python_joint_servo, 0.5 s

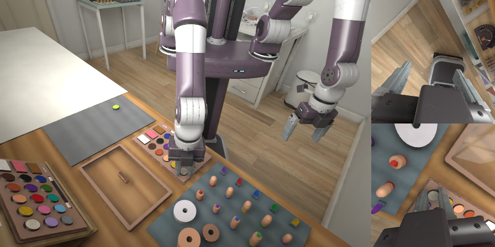R joints -5 47 25 69 0 39 5, 533 -147 763, -1 0 -100, 0 -100 0, 24. L joints 8 26 23 103 0 28 -8, 429 238 825, 0 0 -100, 0 -100 0, 94. Torso joints 632. Base. Camera 901 -189 1265, -76 7 -65, 2 100 8
right.servo_j([-0.088, 0.826, 0.433, 1.211, 0.002, 0.675, 0.085])
right.gripper.move(0.024)
left.servo_j([0.131, 0.462, 0.406, 1.789, 0.000, 0.483, -0.132])
left.gripper.move(0.094)
torso.move(0.632)
base.move(0.000, 0.000, 0.000)

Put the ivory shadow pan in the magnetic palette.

right.servo_j([-0.090, 0.829, 0.431, 1.208, -0.003, 0.681, 0.097])
right.gripper.move(0.039)
